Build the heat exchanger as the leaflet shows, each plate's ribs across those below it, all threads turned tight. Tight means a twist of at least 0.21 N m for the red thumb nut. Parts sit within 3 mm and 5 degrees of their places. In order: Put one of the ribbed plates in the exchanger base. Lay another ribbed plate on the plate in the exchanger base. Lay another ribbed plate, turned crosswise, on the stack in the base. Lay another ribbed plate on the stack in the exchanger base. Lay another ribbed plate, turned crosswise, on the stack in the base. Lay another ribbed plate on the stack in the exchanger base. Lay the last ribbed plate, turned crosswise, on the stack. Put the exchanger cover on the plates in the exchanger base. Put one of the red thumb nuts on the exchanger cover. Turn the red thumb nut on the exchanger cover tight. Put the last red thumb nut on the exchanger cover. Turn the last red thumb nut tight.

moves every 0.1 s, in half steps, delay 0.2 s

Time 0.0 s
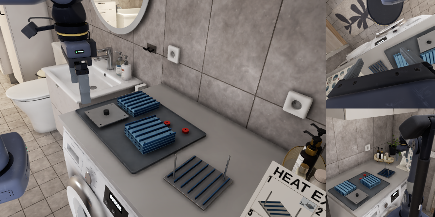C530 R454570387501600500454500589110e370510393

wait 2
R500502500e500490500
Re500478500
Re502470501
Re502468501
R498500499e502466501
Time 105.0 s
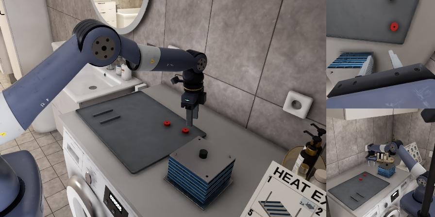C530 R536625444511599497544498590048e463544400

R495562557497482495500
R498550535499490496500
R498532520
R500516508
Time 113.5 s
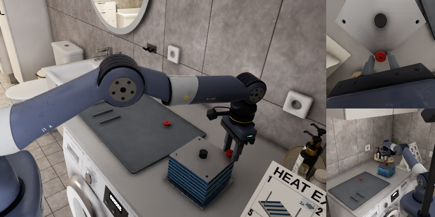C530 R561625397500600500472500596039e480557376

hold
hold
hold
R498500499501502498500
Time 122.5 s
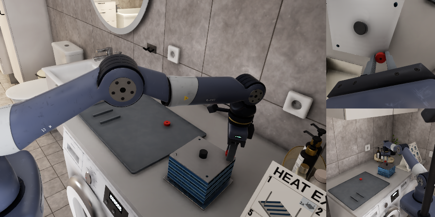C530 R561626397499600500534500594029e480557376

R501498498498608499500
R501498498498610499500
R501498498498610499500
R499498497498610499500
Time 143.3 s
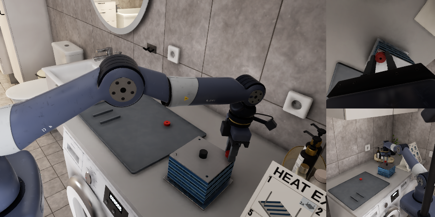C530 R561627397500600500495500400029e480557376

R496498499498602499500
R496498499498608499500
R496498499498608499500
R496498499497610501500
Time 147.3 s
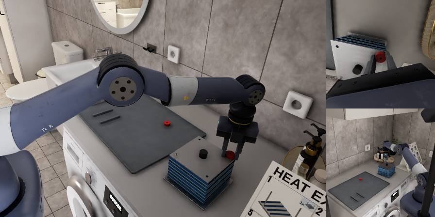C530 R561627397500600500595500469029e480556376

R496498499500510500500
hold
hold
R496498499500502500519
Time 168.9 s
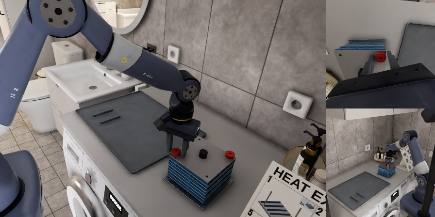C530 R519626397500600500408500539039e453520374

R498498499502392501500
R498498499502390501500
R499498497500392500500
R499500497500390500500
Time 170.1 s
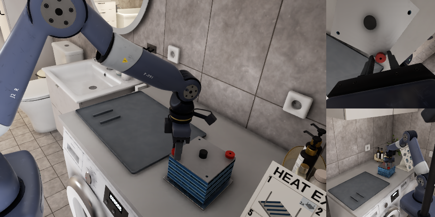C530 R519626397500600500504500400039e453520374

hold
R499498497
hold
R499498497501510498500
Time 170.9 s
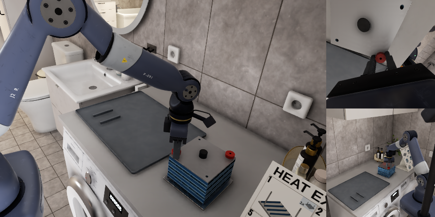C530 R519626397500600500478500402029e453520374

R498498499500608500500
R498498499498610499500
R498498499498610499500
R498498499498608499500
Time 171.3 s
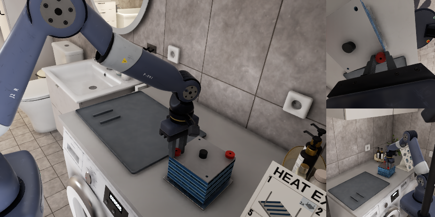C530 R519626397500600500414500450029e453520374

R498498499500608500500
R500498500500608500500
R500498500498610499500
R500498500498608499500
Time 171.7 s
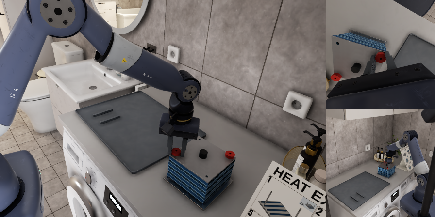C530 R519626397500600500404500529029e453520374

R500498500501608498500
R500498500501610498500
R501498498499608497500
R501496498498608499500
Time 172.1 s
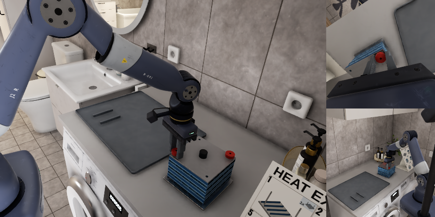C530 R519626397500600500448500585029e453520374

R501496498498608499500
R501496498498608499500
R501496498498610499500
R501496498498610499500
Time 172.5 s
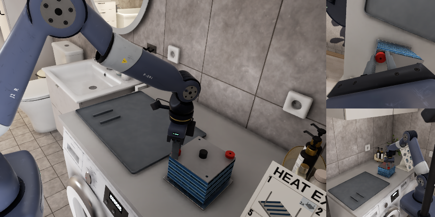C530 R519626397500600501536500593029e453520374

R501496498496608499500
R501496498496608499500
R499496497498610499500
R499496497498610499500
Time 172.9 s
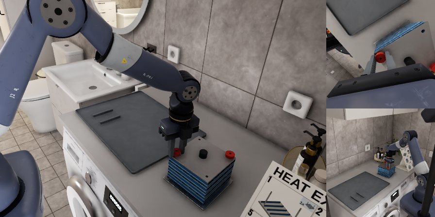C530 R519626398500600500593500538029e453520374

R499496497498608499500
R499496497498608499500
R499496497498610499500
R499496497498598499500
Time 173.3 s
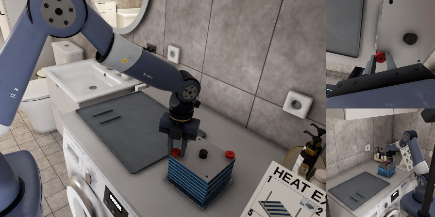C530 R519626398500600500590500457029e453520374

R499496497500560500500
hold
hold
hold
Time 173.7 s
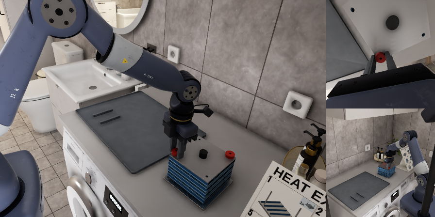C530 R519626397500600500553500415029e453520374

hold
R499496497500500500510
R499496497500500500509
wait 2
R498500499500490500500
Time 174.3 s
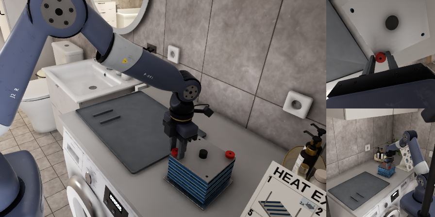C530 R519626397500600500553500415034e453520374

R498500499500450500500
R498500499500412500500
R498498499500394500500
R497498497502392501500
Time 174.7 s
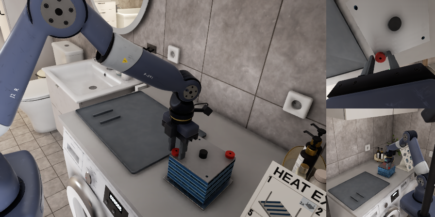C530 R519626397500600500566500425038e453520374

R499498497502390501500
R499498497502390501500
R498498499502392501500
R498500499500390500500
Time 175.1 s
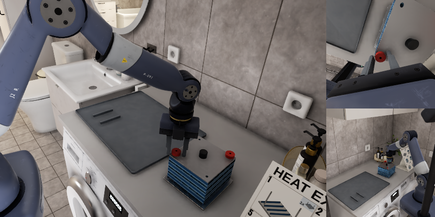C530 R519626397500600500600500496038e453520374

R498500499500392500500
R498498499502392501500
R499498497502390501500
R499498497500390500500
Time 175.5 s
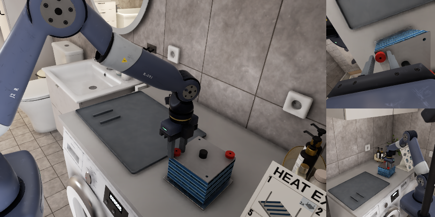C530 R519626397500600500571500570038e453520374

R498498499500392500500
R498498499502390501500
R499500497502392501500
R499500497500390500500
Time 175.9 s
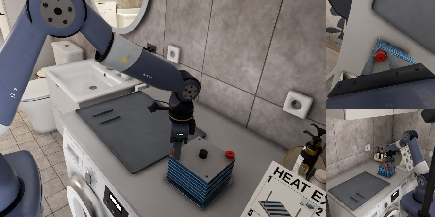C530 R519626397500600500496500600038e453520374

R498498499500390500500
R498498499500390500500
R499498497500394500500
R499498497500392500500
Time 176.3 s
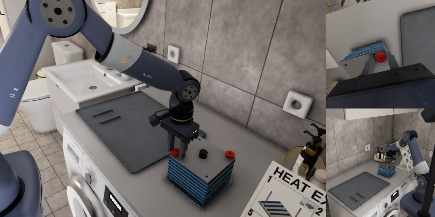C530 R519626397500600500424500565038e453520374

R498498499502390501500
R498500499502394501500
R499500497500392500500
R499498497500390500500
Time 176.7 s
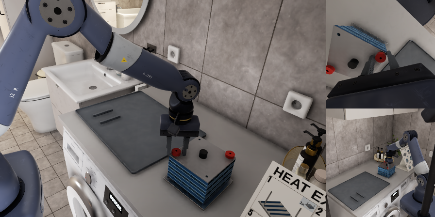C530 R519626397500600500401500489038e453520374

R498498499500392500500
R498498499500390500500
R498498499502392501500
R498498499502404501500
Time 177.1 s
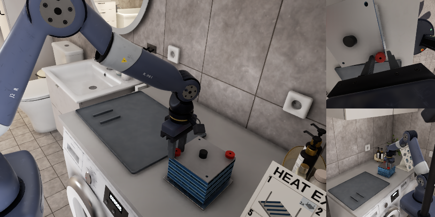C530 R519626397500600500441500420038e453520374

R499500497500442500500
hold
hold
R498498499500500500462
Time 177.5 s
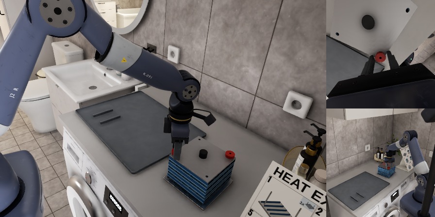C530 R519626397500600500500500400038e453520374

hold
hold
hold
hold
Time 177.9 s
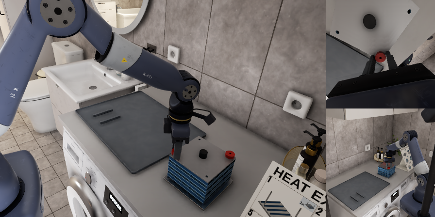C530 R519626397500600500504500400030e453520374

R499498497500530500500
R499498497500574500500
R499498497501600498500
R499498497501608498500
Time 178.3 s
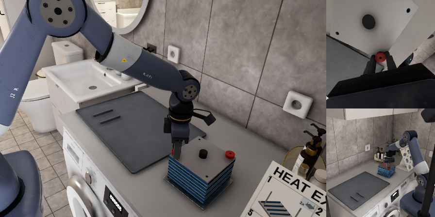C530 R519626397500600500501500400029e453520374

R499498497498608499500
R499498497498610499500
R499498497498610499500
R499498496498608499500
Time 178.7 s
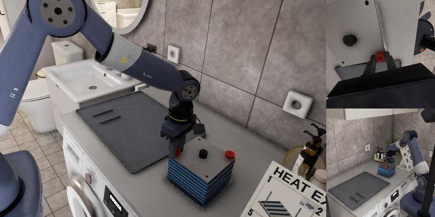C530 R519626398500600500426500432029e453520374

R499498496498610499500
R497498495498608499500
R497498497498610499500
R497498497498608499500
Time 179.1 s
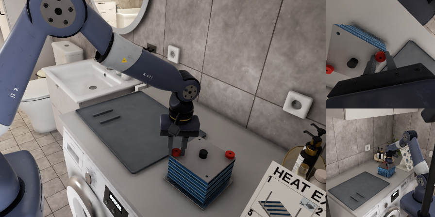C530 R519626398500600500400500508029e453520374

R497498497498608499500
R497498497498608499500
R497498497498608499500
R497498497498610499500
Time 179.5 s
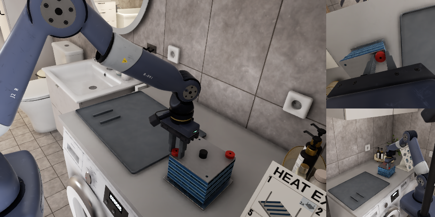C530 R519626398500600500439500579029e453520374

R497500497498608499500
R497500497498610499500
R497500497497608501500
R496500499497610501500
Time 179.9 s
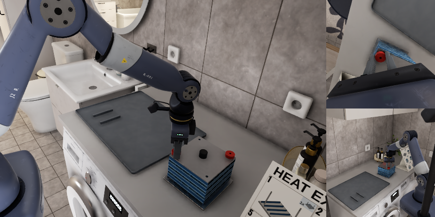C530 R519626397500600501516499599029e453520374

R496500499497610501500
R496500499498608499500
R496500499500610500500
R496500499500610500500
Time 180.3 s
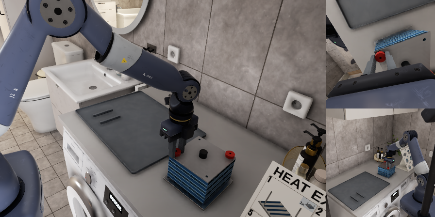C530 R519626397500600500583500556029e453520374

R498500499500608500500
R498500499500610500500
R498500499500608500500
R498500499498610499500
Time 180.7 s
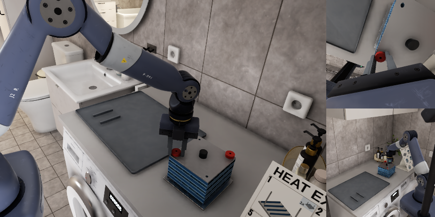C530 R519626397500600500599500487029e453520374

R498500499498580499500
R498500499500536500500
hold
hold
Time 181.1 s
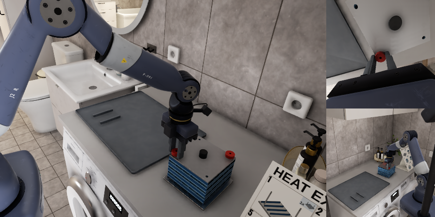C530 R519626397500600500556500417029e453520374

R499500497500500500510
R499500497500500500509
hold
R500498500
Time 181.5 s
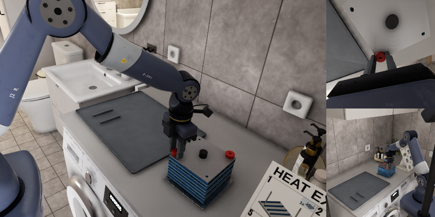C530 R519626397500600500553500415029e453520374

R500498500500490500500
R498498499500450500500
R498498499500410500500
R499498497500394500500
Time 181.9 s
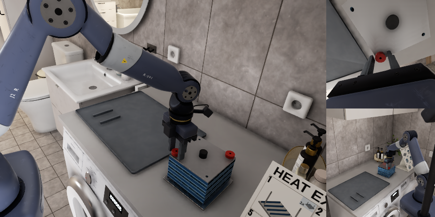C530 R519626397500600500555500417039e453520374

R499498497502390501500
R498498499502392501500
R498498499500392500500
R498498499500392500500
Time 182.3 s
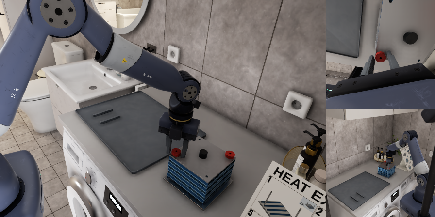C530 R519626397500600500594500466038e453520374

R501498498502390501500
R501500498502392501500
R499500497500392500500
R498498499500392500500
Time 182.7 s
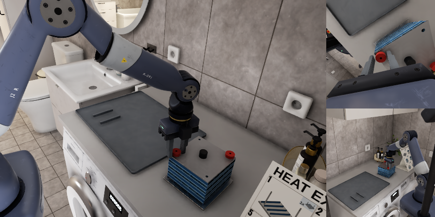C530 R519626397500600500584500555038e453520374

R498498499502390501500
R498498499502392501500
R499500497500392500500
R499500497500392500500
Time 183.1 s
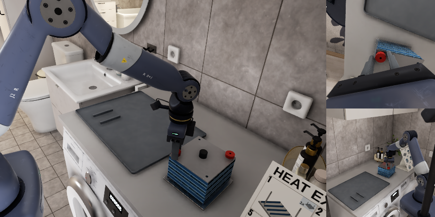C530 R519626397500600500526500596038e453520374

R498498499500392500500
R498498499500392500500
R498498499500392500500
R499500497500392500500
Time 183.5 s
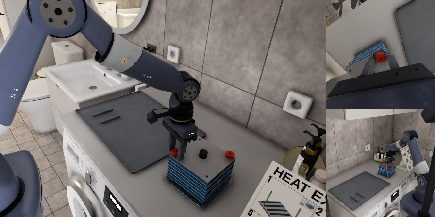C530 R519626397500600500448500585038e453520374

R501498498502392501500
R501498498501392503500
R498498499500392500500
R498500499500390500500
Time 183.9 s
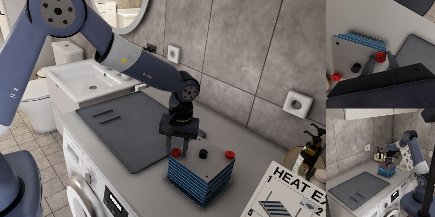C530 R519626397500600500400500509038e453520374

R498498499500392500500
R499498497502392501500
R498498499502392501500
R498500499500390500500
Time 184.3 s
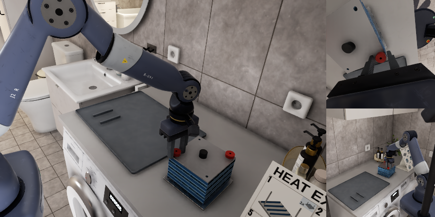C530 R519626397500600500425500433038e453520374

R498500499500400500500
R499498497502440501500
hold
hold
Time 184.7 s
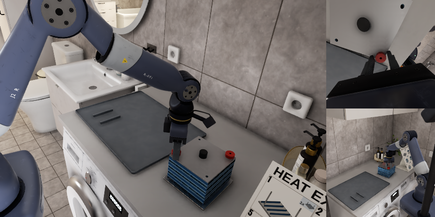C530 R519627397500600499496499400038e453520374

R498498499500500500462
hold
hold
hold
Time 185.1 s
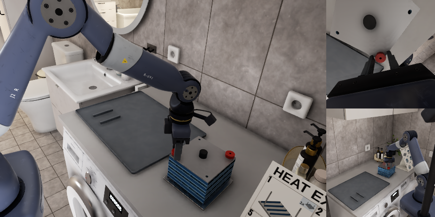C530 R519626397500600500504500400037e453520374

hold
R499500497501528498500
R499500497499570497500
R499500497498598499500
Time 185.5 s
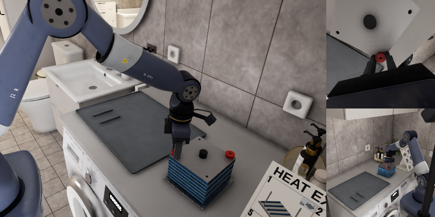C530 R519626397500600500504500400029e453520374

R499500497498604499500
R499500497498604499500
R499500497498604499500
R499500497498604499500
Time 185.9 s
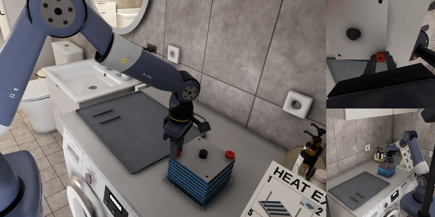C530 R519626397500600500444500417029e453520374

R499500497498606499500
R499500497500604500500
R499500497500604500500
R499500497500602500500
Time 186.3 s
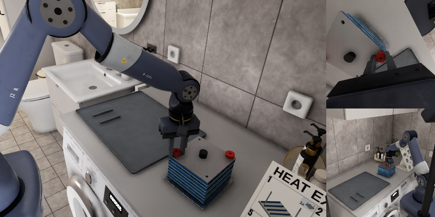C530 R519626397501600500402500482029e453520374

R501500498500602500500
R501500498500606500500
R501500498498604499500
R501500498498606499500
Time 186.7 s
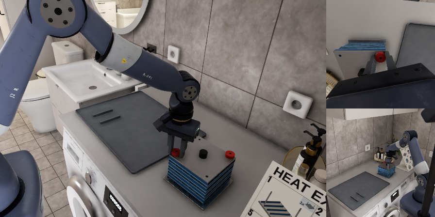C530 R519626397500600500418500557029e453520374

R501500498498606499500
R501500498498602499500
R501500498498604499500
R501500498498606499500
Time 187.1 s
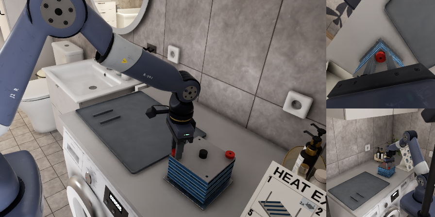C530 R519626397500600500483500599029e453520374

R501500498498606499500
R499500497498604499500
R499500497498604499500
R499500497498604499500
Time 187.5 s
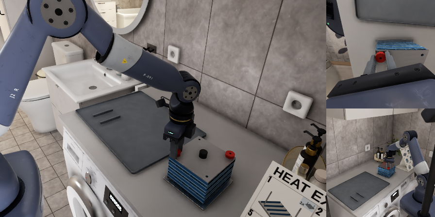C530 R519626397500600501558500582029e453520374

R499500497498606499500
R499500497498606499500
R499500497498604499500
R499500497498586499500
